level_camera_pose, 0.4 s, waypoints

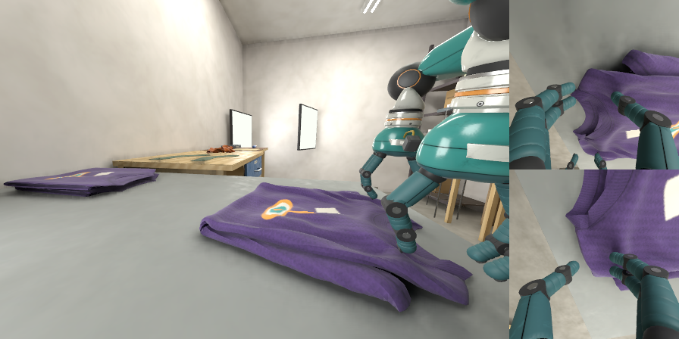R 308 122 375, -3 100 4, -93 -4 37, 44, tips 0 -31 145, 12 30 147, -12 30 147. L 214 121 173, 4 99 15, -93 -2 37, 51, tips 0 33 145, 12 -35 147, -12 -35 147. Base. Head -28 10. Camera 167, 0 17 98, 100 0 0
R577530344497600504407496537044t500500500i500500500m500500500 L554530293504599515407498537051t500500500i500500500m500500500 B500500500 E500500

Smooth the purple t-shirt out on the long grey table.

R579532343498600502408497539030t500508499i500493499m500493499 L555532292503599513408498539040t500495499i500505499m500505499 E501500
